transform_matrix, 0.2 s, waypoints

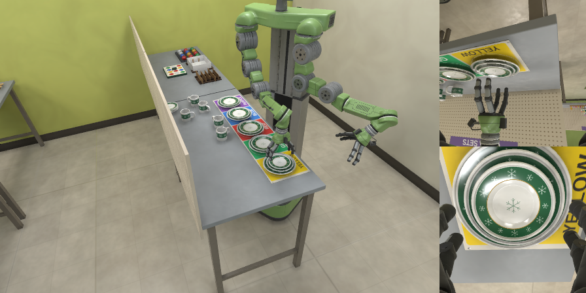R 398 260 911, 1 0 -100, -87 50 0, 119, tips 18 -67 147, 18 67 147, -18 68 147, -18 -68 147. L 259 541 973, 41 -53 -74, 79 61 0, 126, tips 19 101 127, 18 -102 129, -18 -102 128, -18 102 129. Base. Camera 1487 851 1919, -57 -55 -61, -65 76 -7
right matrix: -0.498 -0.867 0.005 0.398 -0.867 0.498 0.005 0.260 -0.007 -0.002 -1.000 0.911; gripper: 0.119; thumb: 0.018 -0.067 0.147; index: 0.018 0.067 0.147; middle: -0.018 0.068 0.147; ring: -0.018 -0.068 0.147
left matrix: -0.455 0.789 0.413 0.259 0.587 0.615 -0.527 0.541 -0.670 0.003 -0.742 0.973; gripper: 0.126; thumb: 0.019 0.101 0.127; index: 0.018 -0.102 0.129; middle: -0.018 -0.102 0.128; ring: -0.018 0.102 0.129
base: 0.000 0.000 0.000

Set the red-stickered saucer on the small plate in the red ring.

right matrix: -0.498 -0.867 0.002 0.398 -0.867 0.498 0.001 0.260 -0.002 -0.001 -1.000 0.917; thumb: 0.018 -0.068 0.147; middle: -0.018 0.067 0.147
left matrix: -0.455 0.789 0.414 0.259 0.588 0.615 -0.526 0.542 -0.669 0.004 -0.743 0.973; index: 0.018 -0.102 0.128; ring: -0.018 0.103 0.128
